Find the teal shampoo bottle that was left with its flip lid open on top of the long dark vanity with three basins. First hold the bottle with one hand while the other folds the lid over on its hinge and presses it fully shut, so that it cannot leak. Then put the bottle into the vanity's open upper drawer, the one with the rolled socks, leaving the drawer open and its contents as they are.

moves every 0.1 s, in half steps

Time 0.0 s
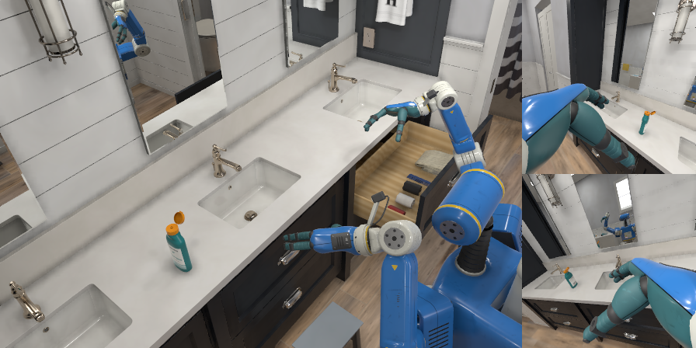C538 R581712555440553440430501571096t515488623i521606624m504606625e667760573 L511693430462563568592518534096t515512623i521394624m504394625e547734355

R503498499 L503498499
B501503501
B503512502
B505523504
B508535507
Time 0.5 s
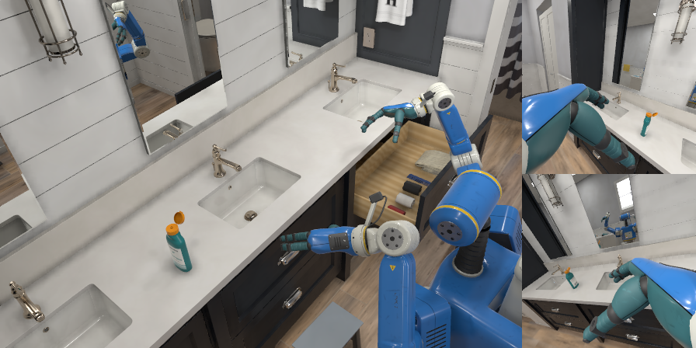C538 R577712554440552439429501571096t515488623i521606624m504606625e662760571 L507692428461563567592519535096t515512623i521394624m504394625e544734352

B510545509
R486494486 B513554511
B514560512
B514563513
B515565513
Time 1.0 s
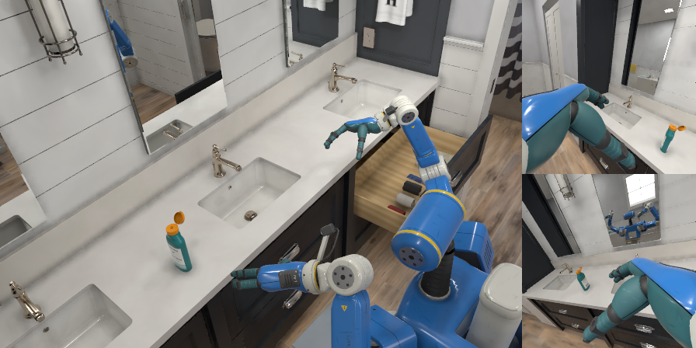C538 R543712534443553437426501567096t515488623i521606624m504606625e631759558 L478693405459563566590518539096t515512623i521394624m504394625e521734334

B515565513
B514562513
B513558512
B512550510
B510541508
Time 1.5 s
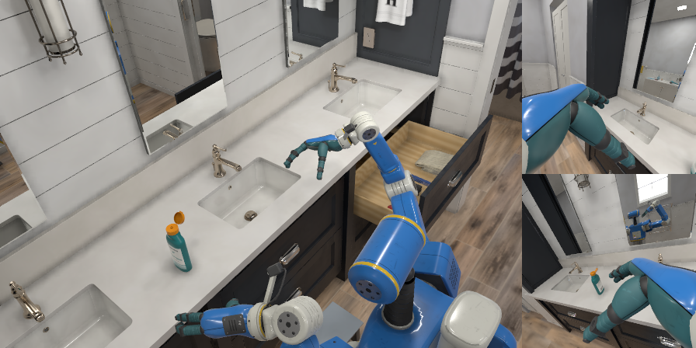C538 R511711513446553435423501564096t515488623i521606624m504606625e598760541 L452694382457563564589518542096t515512623i521394624m504394625e498734313

B507531506
B504520504
L514492508
hold
hold
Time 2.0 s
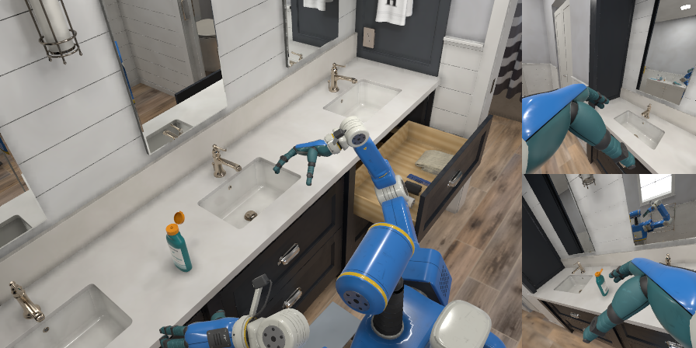C538 R505712510446553434423501564096t515488623i521606624m504606625e590760536 L448693378456563564588518543096t515512623i521394624m504394625e493733307

hold
hold
hold
hold
hold
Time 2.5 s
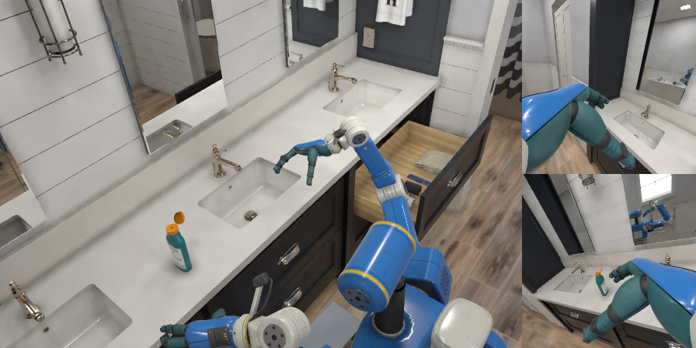C538 R505712510447553434423501564096t515488623i521606624m504606625e589760536 L448693378456563564588518543096t515512623i521394624m504394625e492734307

hold
hold
hold
hold
R501490498e500492500 L503490499e500492500
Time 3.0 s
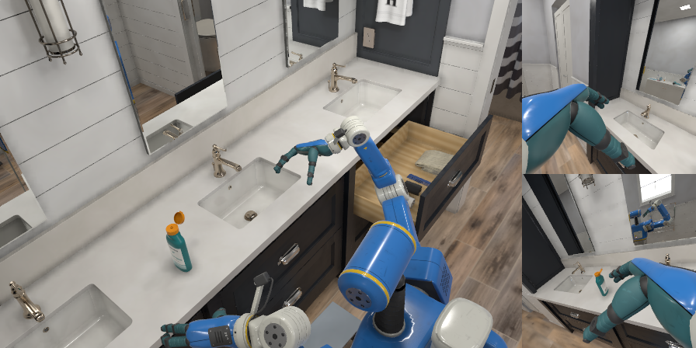C538 R505712510446553434423501564096t515488623i521606624m504606625e589760536 L448693378456563564588518543096t515512623i521394624m504394625e492734307

R503476499e500480500 L503476499e500480500
R503460499e498464499 L503460499e500464500
R503448497e498452499 L503448497e502452501
R503440497e496444499 L503440497e504446501
R503442499e496446499 L503442497e503446503
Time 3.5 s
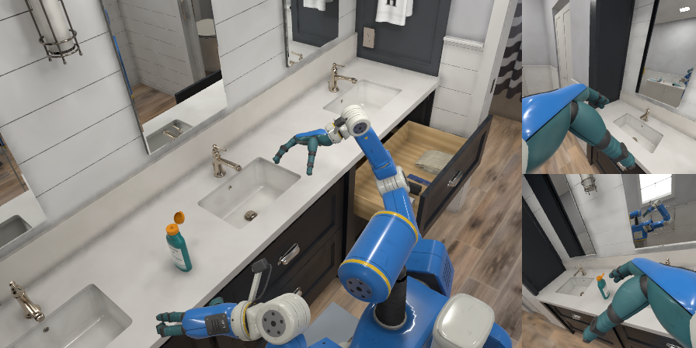C538 R505701510446553434423501564096t515488623i521606624m504606625e589750536 L448682378456563564588518543096t515512623i521394624m504394625e493725307

R503448499e498452499 L503448499e501452503
R501456498e500458500 L502456501e498458499
R501454498e500456500 L500454500e498456499
R503454499e500456500 L501454498e498456499
R503454499e500456500 L503454497e500456500
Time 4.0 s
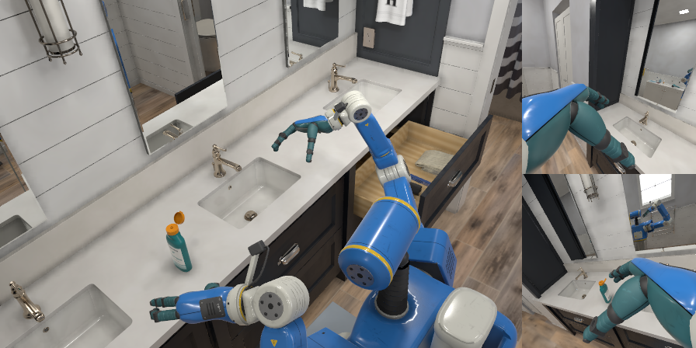C538 R505690510446553434423501564096t515488623i521606624m504606625e588739536 L448671378456563564588518543096t515512623i521394624m504394625e493713308

R503454499e500456500 L503454497e500456500
R503454499e500456500 L503454499e500456500
R503458499e502460501 L503458499e496460499
R503470499e506470502 L503470499e493470495
hold
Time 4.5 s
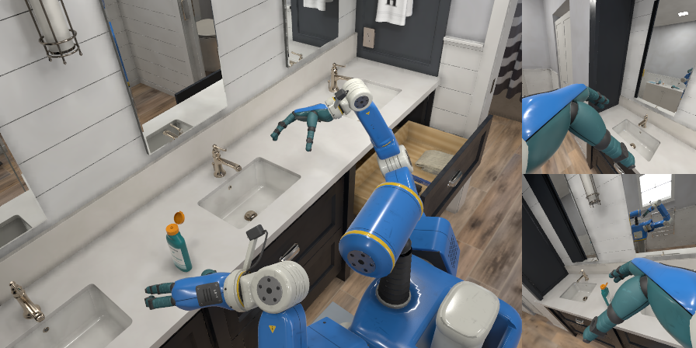C538 R505681510446553434423501564096t515488623i521606624m504606625e589729536 L448662378456563564588518543096t515512623i521394624m504394625e492703307

hold
hold
hold
hold
R501496498t500501500i500499500m500499500 L502498501
R492502499503500499500t500505501i500495501m500495500 L496510511503504499500
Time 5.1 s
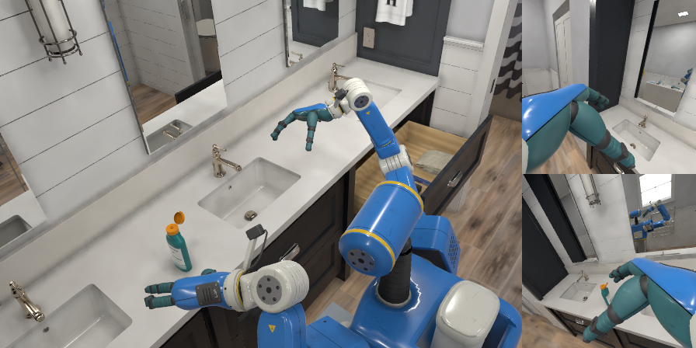C538 R505681510446553434423501564096t515488623i521605624m504606625e589729536 L448662378456563564588518543096t515512623i521394624m504394625e492703307

R480510503505500498500i500493501 L487526527503508499500
R465520505510500497500t500508501i500493501m500495500 L475546546503516497500
R454528507512500496500t500507500i500495500m500495500 L467560560504520495500
R447532509515500495500i500496500m500495500 L463570571506522496500
R442534509515500495500t500505500i500496500m500495500 L462576577508522497500
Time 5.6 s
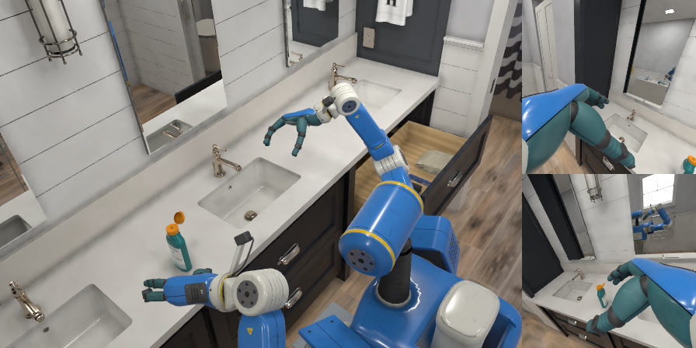C538 R496687512448560439423498563083t515499624i521595625m504598625e585729537 L442674390466562571594515532096t515512623i521394624m504394625e484709307

R444534510515500495500t500506500i500495500m500495500 L462578577509524495500
R444536510515500495500t500507500m500495500 L463578580507526494500
R442536511515500495500t500506500i500496500m500495500 L461578579507526494500
R440538510515500495500t500506500i500495500m500495500 L459578580509524495500
R442536511515500495500t500505500m500495500 L457580580509524495500
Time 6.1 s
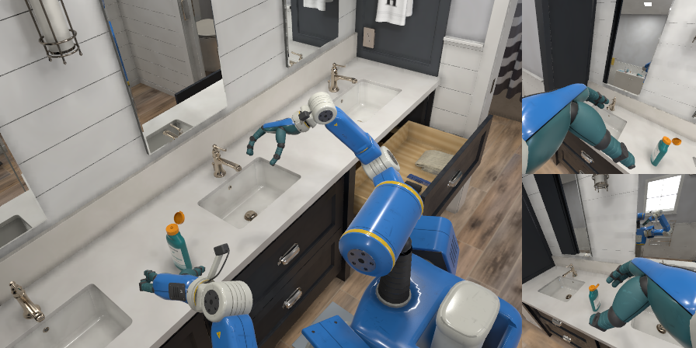C538 R482696515451569446422494562067t515507624i521588625m504590625e576730536 L432694411484558580599509513096t515512623i521394624m504394625e483712306

R442536509515500495500t500505500i500496500m500495500 L459578580508524497500
R444536510517500496500t500505500i500495500m500495500 L459578580508524497500
R444536510517500496500i500495500m500495500 L459578580508524497500
R442536511515500495500t500504500i500495500m500495500 L458580582507524494500
R442536511515500495500t500504500i500495500m500495500 L458578582507524494500
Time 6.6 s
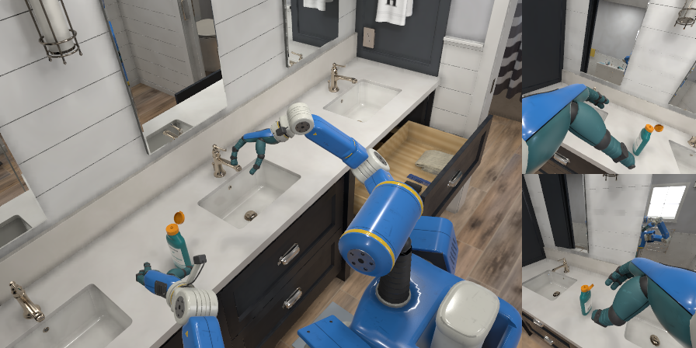C538 R467707518455578456422489561053t515514624i521581625m504582625e568731535 L423713431504554584600505492096t515512623i521394624m504394625e472711312

R442536511515500495500i500495500m500495500 L459578580507524494500
R442536509515500495500t500503500i500495500m500495500 L461580581508524497500
R444536510515500495500t500503500i500495500m500495500 L461580581508524497500
R444536510517500496500t500503500i500495500m500495500 L460578583508524497500
R444536512517500496500t500504500i500495500m500495500 L460576583509524495500
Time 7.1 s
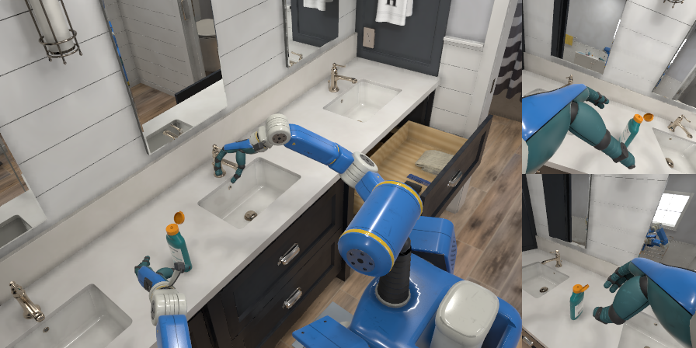C538 R452716521459585466421485559040t515519624i521573626m504574625e558731532 L413733451524548584596502471096t515512623i521394624m504394625e454717326

R442536511515500495500t500504500i500495500m500495500 L460578583509524495500
R442536511515500495500t500504500i500495500m500495500 L460578583506522496500
R444536510515500495500t500504500i500494500m500495500 L460578583506522496500
R444536510517500496500t500504500i500494500m500495500 L460576583508524497500e448598591
R444536510517500496500t500504500i500494500m500495500 L460576583508524497500
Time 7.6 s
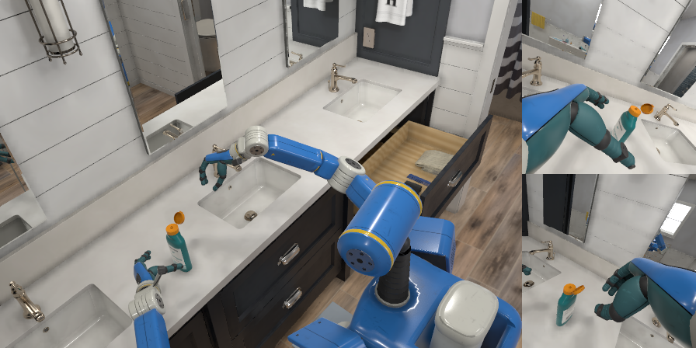C538 R437726524463590477420481556026t515524624i521565626m504567625e548731527 L403753472543542580588499453096t515512623i521394624m504394625e438735345

R444536510515500495500t500504500i500494500m500495500 L460576583508524497500
R446534511515500495500t500504500i500494500m500495500 L463574580508522497500
R455530510512500496500t500504500i500494500m500495500 L470566570505520498500
R463524507512500498500t500505500i500494500m500495500 L476554559505516498500
R474516507509500499500t500505500i500494500m500495500 L481538546504512500500
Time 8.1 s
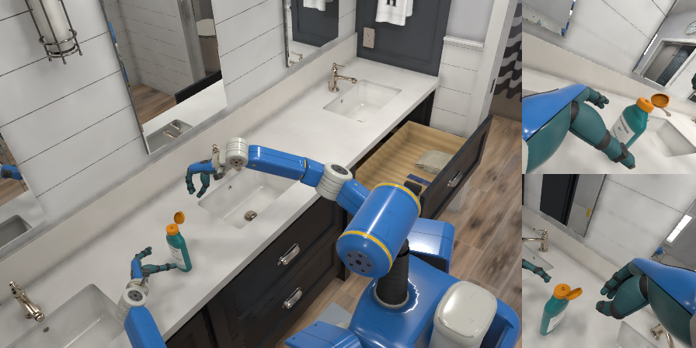C538 R424735527467593488419478554012t516530624i521556626m504559625e537730520 L394770489559536572577500437096t515512623i521394624m504394625e434759372

R481512503507500499500t499505500i500495500m500495500 L488528536503508499500
R492506503t499505500m500495500 L494514519502504501500
Rt500505500m500495500
Rt500505500
Rt500505500
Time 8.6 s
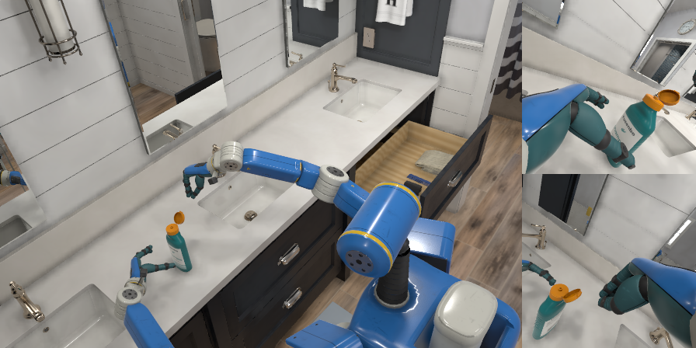C538 R421737527468594491418477553000t515538624i521551626m504551626e535730518 L392775494562534570575500434096t515512623i521394624m504394625e435762381

Rt500505500
Rt500504499i500497499m500498499
Rt501510496i499492497m500496498
R504494500t501511496 L504494500
R507494499t501506498i500496498m500499499 L507492499
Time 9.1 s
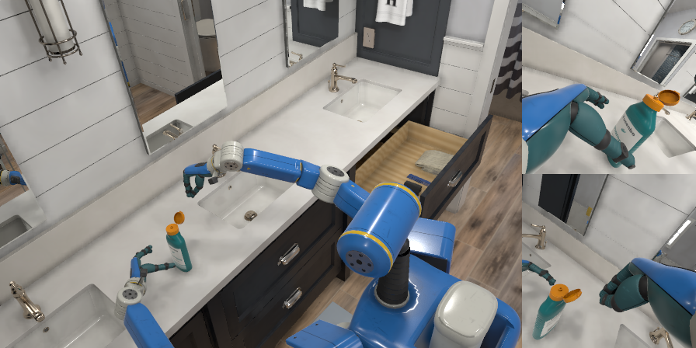C538 R421737527467594491418477553000t514542624i521550626m504549625e535730518 L392774494562534571575500434096t515512623i521394624m504394625e435762381

Rt501503499i500497499
Rt501502499i500498499
hold
hold
L512504513t500497501i500502501m500501500
